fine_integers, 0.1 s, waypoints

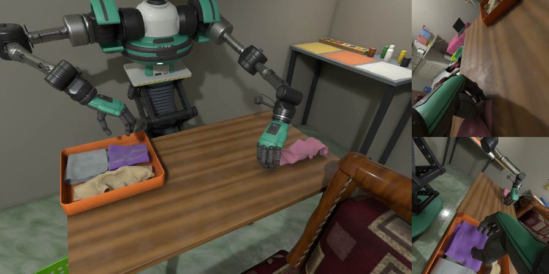R 424 -276 112, 0 -1 -100, 17 99 -1, 40, tips 15 19 124, 21 74 125, 4 74 125, -13 75 122, -27 77 110. L 675 136 16, 14 8 -99, -34 94 3, 1, tips 16 -42 122, 21 -56 124, 4 -59 124, -13 -56 122, -28 -58 109. Base. Camera 1140 -333 541, -73 38 -56, 46 89 1
42370,-27570,11183,2651,31271,-106,4033,1482,1913,12409,2102,7449,12529,405,7444,12496,-1269,7477,12171,-2737,7660,10960,67494,13590,1551,-5154,29446,869,77,1590,-4209,12165,2116,-5624,12386,401,-5948,12393,-1273,-5621,12161,-2760,-5847,10945,0,0,0

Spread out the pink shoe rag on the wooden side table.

42346,-27568,11214,2649,31269,-106,4004,1495,1965,12418,2099,7415,12534,401,7552,12513,-1270,7481,12165,-2731,7644,10961,67518,13585,1705,-5136,29395,977,451,1481,-3771,12432,2105,-5675,12418,400,-5697,12505,-1271,-5672,12154,-2757,-5859,10844,4,-3,-1
